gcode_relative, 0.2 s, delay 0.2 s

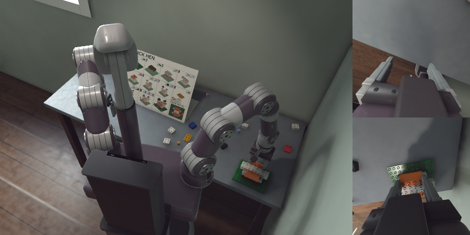R 282 -441 80, 0 0 -100, -27 -96 0, 56. L 393 359 100, 0 0 -100, 0 -100 0, 94. Base. Camera -538 -251 1252, 64 15 -75, 24 -97 0

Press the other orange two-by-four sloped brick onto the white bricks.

T1 G91 G1 X0.6 Y1.1 Z-0.1 A0.0 B0.0 C0.0 S46.2
